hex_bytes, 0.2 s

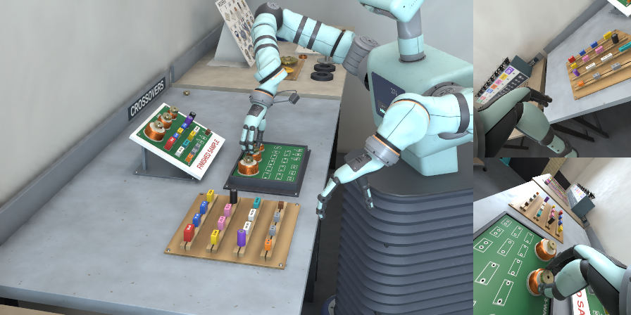R 52 631 1461, 0 100 0, -56 0 -83, 24, tips 13 21 105, 18 57 106, 3 58 106. L 209 544 976, 0 100 0, 97 0 25, 81, tips 13 10 103, 18 -89 104, 3 -90 105. Base. Camera 1538, 0 41 91, 100 -1 0

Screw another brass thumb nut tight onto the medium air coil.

800800800800800800CAE8017DF8018007C88028007D57FD800800800800800800000800800800800800800800800800800800800
